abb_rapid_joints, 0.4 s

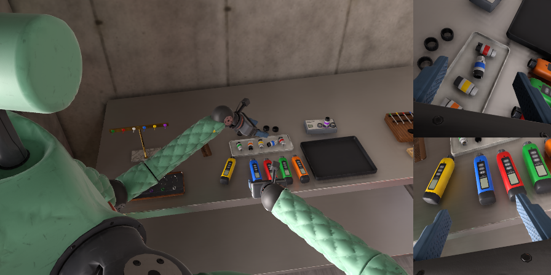R joints 60 36 -96 108 13 -31 -123, 720 61 120, 52 64 -56, 78 -63 0, 79. L joints 20 16 -10 89 -151 54 -12, 935 259 120, 76 -27 -60, -34 -94 0, 80. Torso joints 927. Camera 29 -465 1085, 49 58 -66, 73 -68 -6
T_ROB_R: MoveAbsJ [59.9,36.3,-96.3,108.0,12.6,-30.7,-123.2], vmax, fine, tool0;
T_ROB_R: g_MoveTo 79.5;
T_ROB_L: MoveAbsJ [20.3,15.9,-9.7,89.5,-151.0,53.9,-12.2], vmax, fine, tool0;
T_ROB_L: g_MoveTo 80.4;
Set_torso [927.0];

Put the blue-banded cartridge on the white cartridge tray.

T_ROB_L: MoveAbsJ [20.1,16.0,-9.6,90.0,-150.9,54.2,-12.1], vmax, fine, tool0;
